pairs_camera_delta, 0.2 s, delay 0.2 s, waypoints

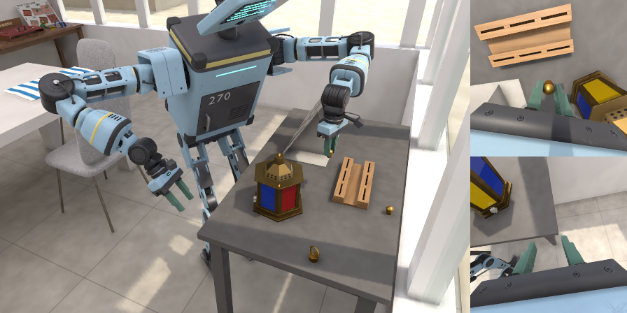R -161 145 1076, 58 78 25, -38 52 -76, 50. L 334 -20 1185, 5 84 54, -73 40 -55, 22. Base. Camera 806, -4 -83 -55

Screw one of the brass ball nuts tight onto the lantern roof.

R: position x=-1 y=+1 z=+1 rotation rx=+0.2 ry=-0.1 rz=+0.1 | L: position x=-103 y=-17 z=-21 rotation rx=-0.5 ry=-12.5 rz=-7.9 grip=-12 | base forward=+0 left=+0 turn_left=+0.0
